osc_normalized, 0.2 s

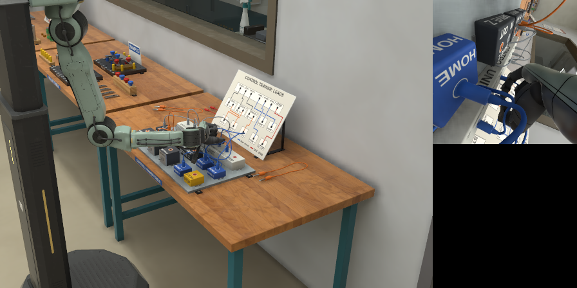R 656 -102 85, 93 -5 -37, 6 100 1, 0, tips 20 42 129, 30 66 133, 8 52 79, -13 50 70. Base. Camera -483 -1840 1078, 48 76 -44, 84 -54 1

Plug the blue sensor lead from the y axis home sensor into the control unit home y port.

[-0.001, 0.004, -0.027, 0.000, 0.000, 0.000, 1.00, 0.005, 0.023, -0.015, 0.010, -0.020, -0.021, 0.000, 0.007, -0.010, 0.000, 0.004, -0.006, 0.000, 0.000, 0.000]
